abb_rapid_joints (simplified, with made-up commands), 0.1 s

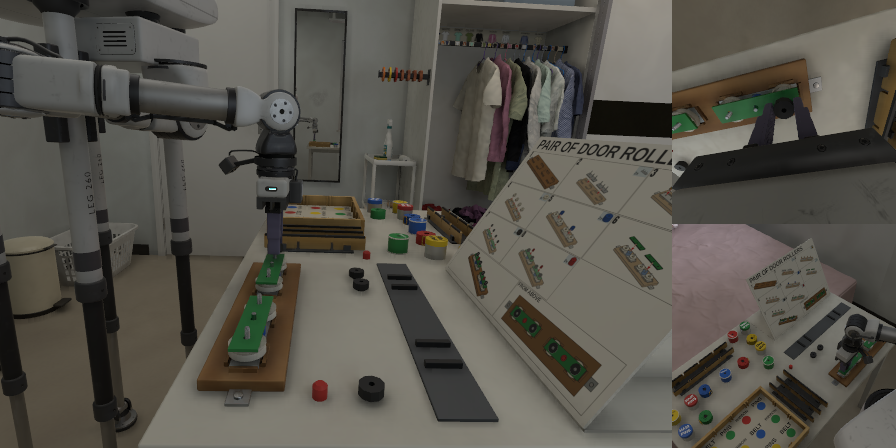R joints 97 95 -90 133 -86 87 -159, 542 -177 64, 0 0 -100, -26 96 0, 27. Torso joints 556. Base. Camera 792 -794 274, -22 94 -25, 97 23 4
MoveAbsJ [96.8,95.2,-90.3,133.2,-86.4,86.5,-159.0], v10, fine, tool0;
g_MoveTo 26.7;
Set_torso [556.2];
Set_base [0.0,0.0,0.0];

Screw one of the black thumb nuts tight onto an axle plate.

MoveAbsJ [96.8,94.8,-91.2,133.3,-87.2,86.1,-158.9], v40, fine, tool0;
g_MoveTo 0.2;
Set_base [-0.2,0.0,0.0];
